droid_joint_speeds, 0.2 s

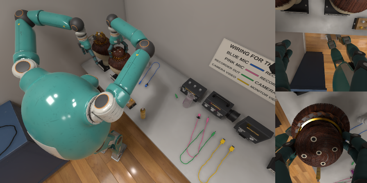R joints 106 32 -75 78 100 -92 103, 486 8 270, -1 0 -100, 82 -57 -1, 94, tips 0 -59 145, 12 52 147, -12 52 146. L joints 108 68 -79 124 -72 85 -34, 357 150 288, 0 0 -100, -38 -93 0, 126, tips 0 73 146, 12 -73 146, -12 -73 146. Torso joints 479. Base. Camera -142 -478 948, 48 27 -84, 44 -90 -4

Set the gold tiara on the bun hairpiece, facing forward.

[0.00, 0.00, 0.00, 0.01, 0.00, 0.00, 0.00, 0.37, 0.000, 0.000, 0.000, 0.000, 0.000, 0.000, 0.000, 0.000, 0.000, 0.00, 0.00, 0.00, 0.00, 0.00, 0.00, 0.00, 0.00, 0.000, 0.000, 0.000, 0.000, 0.000, 0.000, 0.000, 0.000, 0.000, 0.000, 0.000, 0.000, 0.00]
